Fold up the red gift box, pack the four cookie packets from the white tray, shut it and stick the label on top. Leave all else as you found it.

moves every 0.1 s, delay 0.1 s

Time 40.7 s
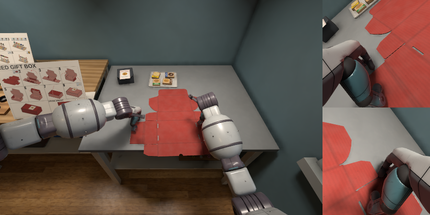C548 R564686391488599493579514559026t524526634i525591635m508555593e578651269 L462685384498599486487486402026t524474633i525410635m509446593e370594300 E500548

R466506494498500501500e501498504 L467503497499501500500
R477506496e499499503 L478503498i499497501
R489506498498500501500 L489503500
hold
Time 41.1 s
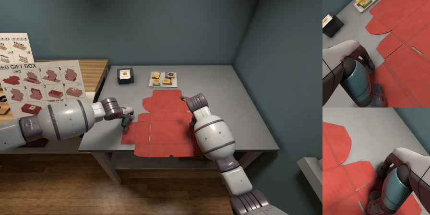C548 R554686389488599493580514558026t524526634i525590635m508555593e577650270 L451685383499599486486486402026t524474633i525409635m509446593e363591295 E500548

hold
Li499497502
R501506500t500497501i499504503 L500502500499499501500
R506505502498498501500t499493507i498509509 L503500499499498501500
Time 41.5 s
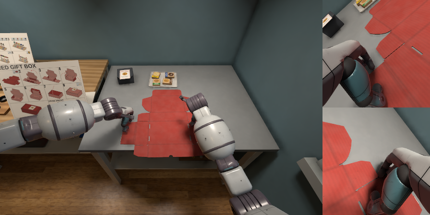C548 R553685388488599492580514558026t524526634i525590635m508555593e577650270 L451685383499599486486486402026t524474633i525409635m509446593e363591294 E500548

R509500504t497491512i496514515 L504496500
R508495505t498490515i496521520 L504491501499499500500
R506489503499499501500t499494512i497517516 L502486503i500501499
R503484501498496501500t502497507i498515509 L501485503i500502498
